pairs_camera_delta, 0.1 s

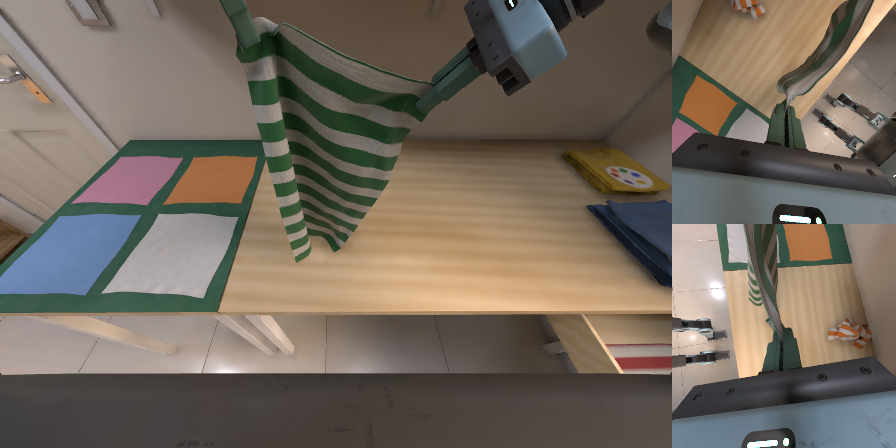R 123 -169 303, -56 31 77, -1 -93 37, 2. L -97 -207 238, 21 44 87, 40 78 -49, 2. Base. Head 0 52. Camera 1304, 0 -62 -78

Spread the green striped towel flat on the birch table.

R: position x=+1 y=-10 z=-16 rotation rx=+2.0 ry=+5.1 rz=-1.7 grip=+1 | L: position x=-6 y=-1 z=+1 rotation rx=+4.1 ry=+1.9 rz=+4.9 grip=-2 | base forward=+0 left=+0 turn_left=+0.0
